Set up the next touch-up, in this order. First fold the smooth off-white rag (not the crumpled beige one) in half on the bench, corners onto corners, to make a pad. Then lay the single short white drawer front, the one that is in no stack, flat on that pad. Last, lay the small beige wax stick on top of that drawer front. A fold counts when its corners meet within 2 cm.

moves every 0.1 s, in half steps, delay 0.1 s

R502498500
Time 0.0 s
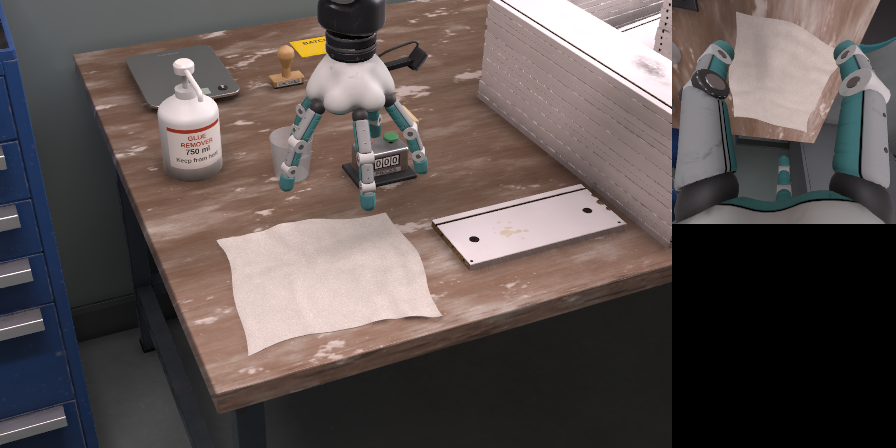C535 R509656503500600500462500408158t500410647i585472647m553573647r447573647l415472647e571520467

Ri502499499l498499499
Ri510497495l490497495
Ri519494489l481494489
Ri518494489l482494489
Ri516495489l484495489
Ri512496491l488496491
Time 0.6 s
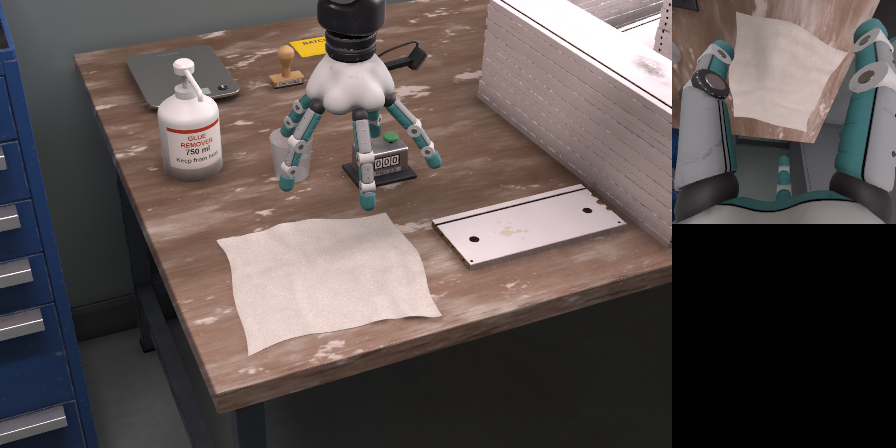C535 R509656503500600500462500408158t500410647i603466637m553573647r447573647l397466637e571520467

hold
hold
R502500498500502500500
R495508489500514500500t500504500m498497500r502497500
R486516480500530500500t500507500m496494500r504494500
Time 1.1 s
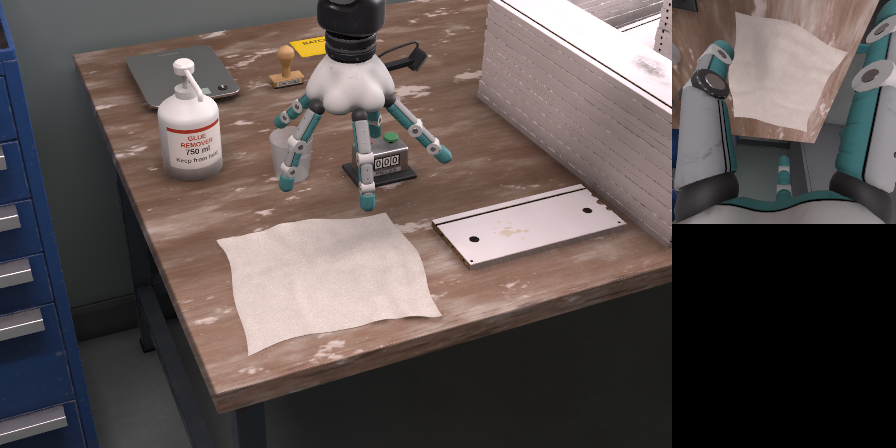C535 R508656502500600500460500409158t500410647i613463629m553573647r447573647l387463629e571520467

R481524474500548500500t500510500m494492500r506492500
R479528469500562502500t500510500m494492500r506492500
R478528467500570502500t500509500m494492500r506492500
R479526469500574500500t500507500m494491500r506491500
R481524472500578500500t500505500m494491500r506491500
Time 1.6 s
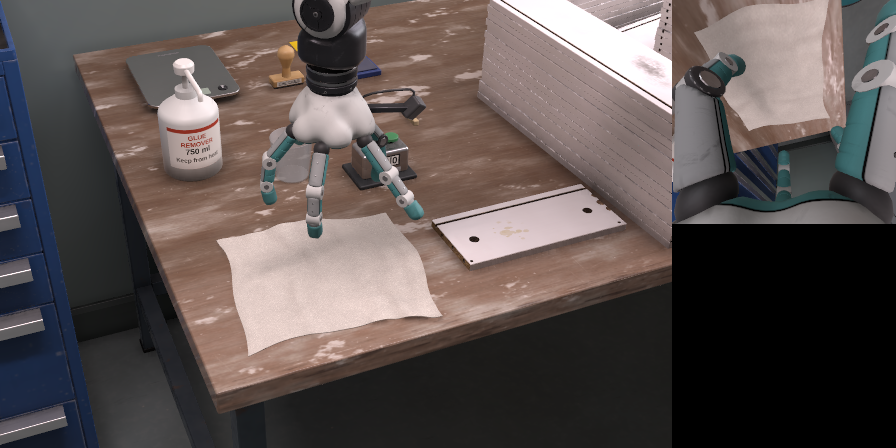C535 R502664494500600500414500448131t500426647i613463629m543559647r457559647l387463629e564526465

R481524472500578502500t500505500m494491500r506491500
R483522474500576502500t500506500m493491500r507491500
R483522476500576500500t500507500m493491500r507491500
R483522476500578500500t500508500m493491500r507491500
R485520476500578502500t500508500m493491500r507491500
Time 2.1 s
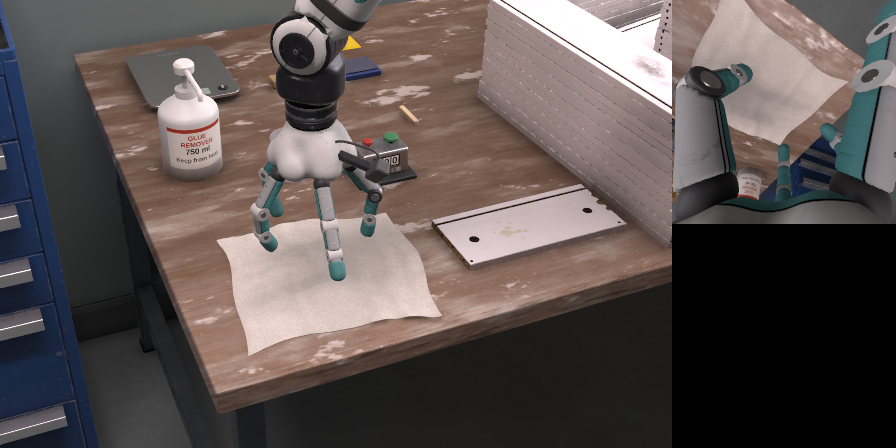C535 R497670487500600500401500513105t500434647i613463629m534547647r466547647l387463629e559530463

R485520476500576502500t500508500m493491500r507491500
R483520476500576500500t500508500m493491497r507491497
R483522474500576500500t500509500m493490493r507490493
R483520476500576502500t500510499m493490489r507490489
R485522476500578502500t500510499m494491488r506491488
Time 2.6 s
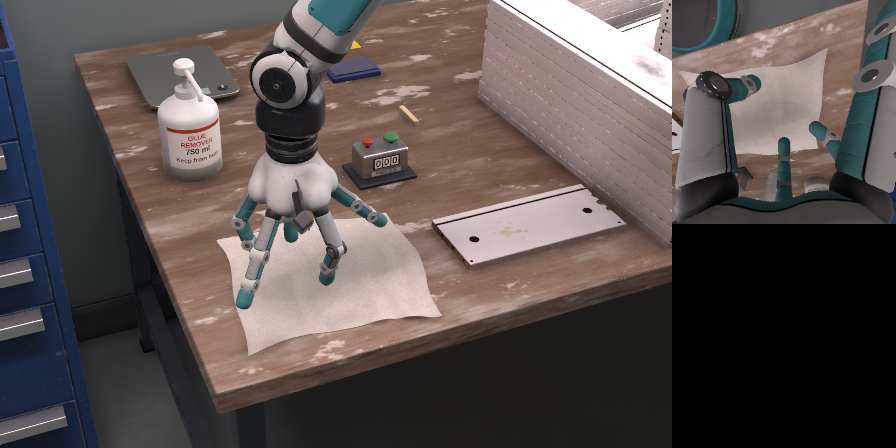C535 R491677479500600501441500581068t500449647i613463629m522531640r478531640l387463629e553536460

R483522474500578502500t500511495m494492492r506492492
R483524474500576502500t500511492m494492496r506492496
R481526472498576502500t500511489m494491499r506492499
R479530471498578500500t500510491m497496500r503496500
R479534469500576500500t500510494m497496500r503496500
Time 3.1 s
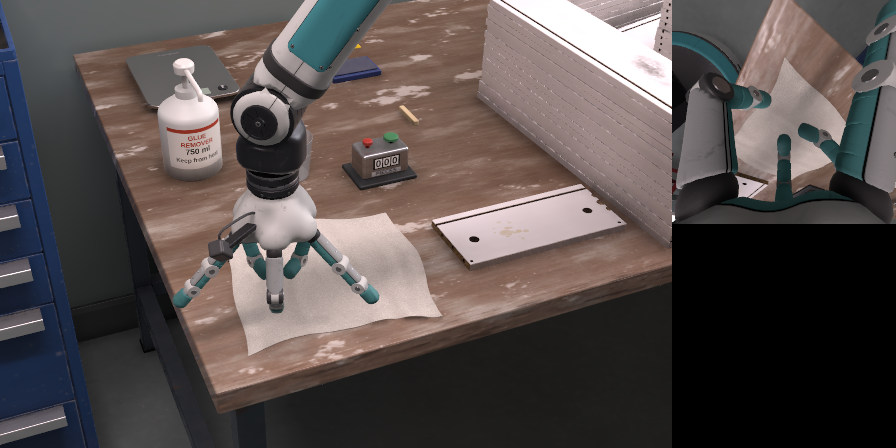C535 R485685471500600500512500599038t500467635i613463629m514519633r486519633l387463629e547543457

R478542467500564502500t500509497
R479546469500550502500t500507499
R483542474500528500500t500506500
R488532483t500502500
R495516491500502502500t500504498i499501501m498497498r502497498l501501501
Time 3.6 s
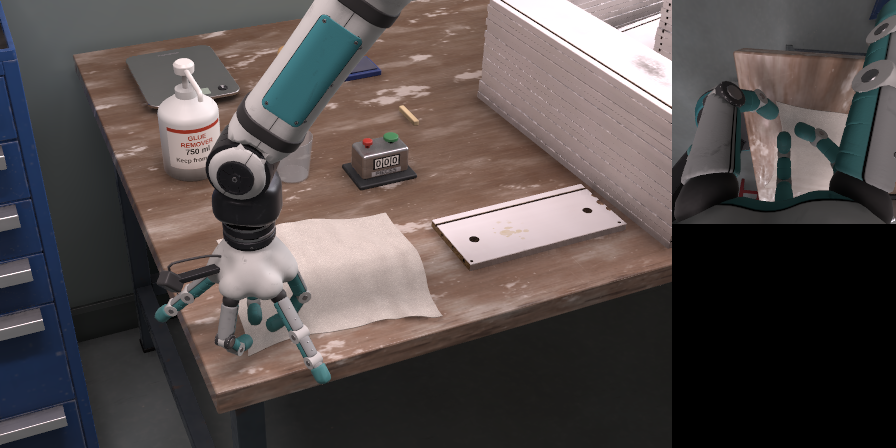C535 R479696464501600500548499588027t500478633i613463629m512517633r488517633l387463629e541554453

R500502498500500502500t500500499i500501500m500499500r500499500l500501500
Rt500501500i500500499m500501500r499500500l500500499
Rt500500501i501499499r499501501l499499499
hold
hold
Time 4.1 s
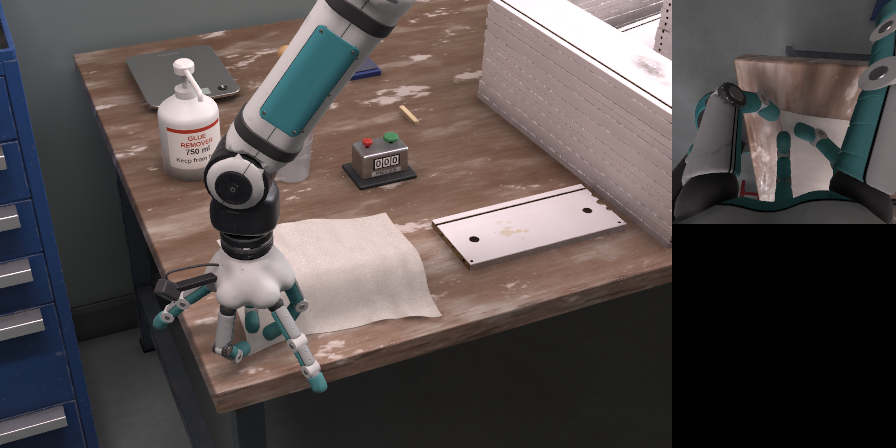C535 R479697463500600500548500588026t500479632i614463628m512517632r488516632l386463628e541554453

hold
R504496500
hold
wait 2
R502500502
R502506502
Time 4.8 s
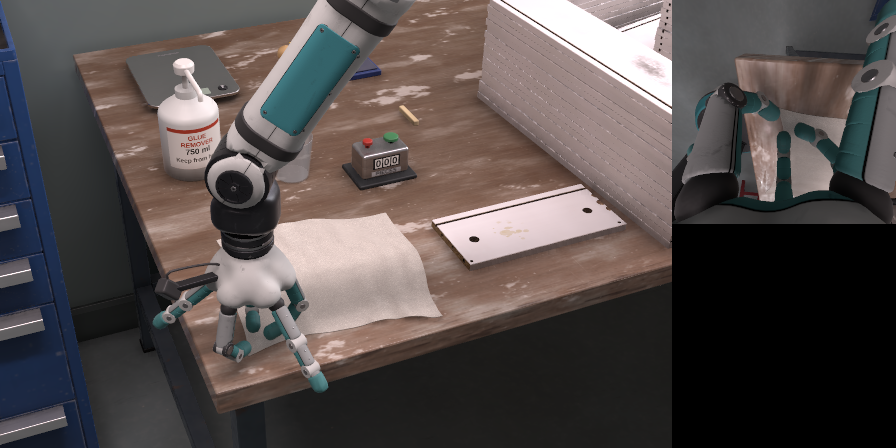C535 R479697464500600500548500588026t500479632i613463629m512517632r488517633l387463629e541554453

R502508500
R502508500
R500508500
R502508500
R502508500
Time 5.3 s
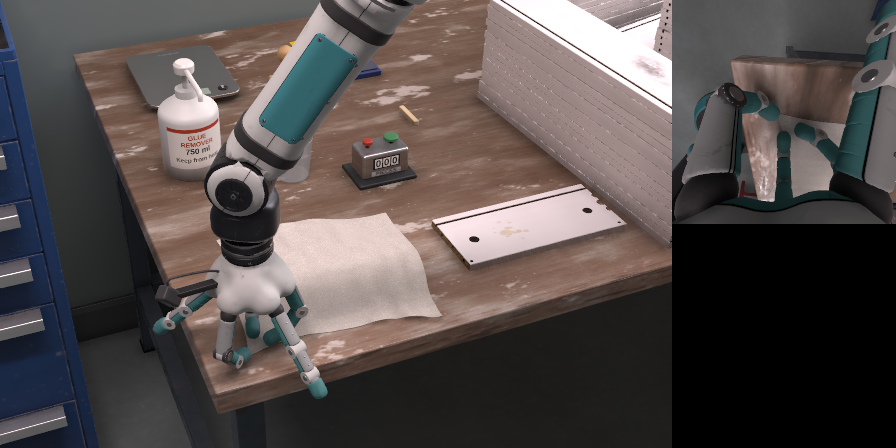C535 R479700463500600500548500588026t500479632i613463629m512517632r488517633l387463629e541556453

R502506502
R502506502
R502498500m501500501
Rr500502501
hold
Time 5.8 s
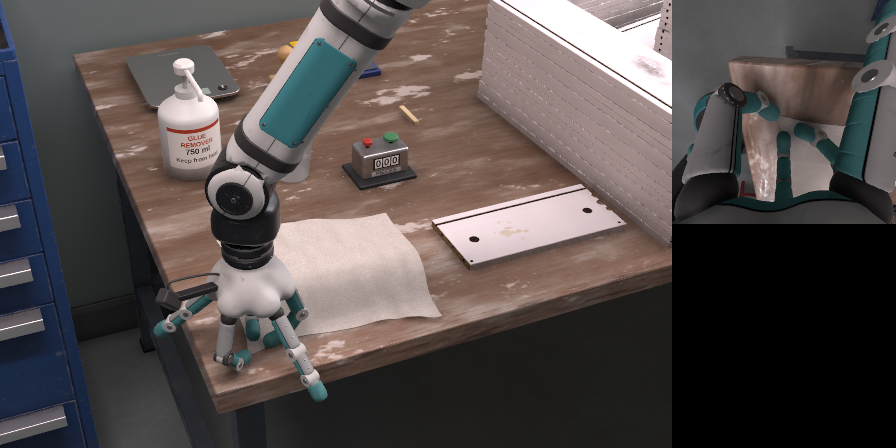C535 R479700463500600500548500588025t500479632i613463629m512517632r488516632l387463629e540557453

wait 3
Rt500503500m499498500r501498500
Rt500505500m498496500r502496500
Rt500505500
Rt500505500m497496500r503496500
Rt500505500m497497500r503496500
Rt500505500m497497500
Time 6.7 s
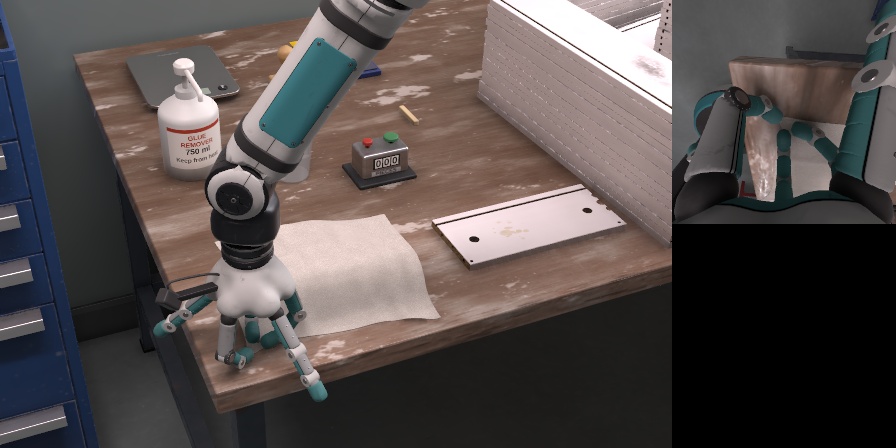C535 R479700464500600500548500588015t500485633i613463629m509513632r490513632l387463629e540557453

Rt500505500m497496500r503496500
R502500500t500505500r503496500
Rt500505500m498496500
Rt500505500m497496501r503496501
Rt500505500r504496501
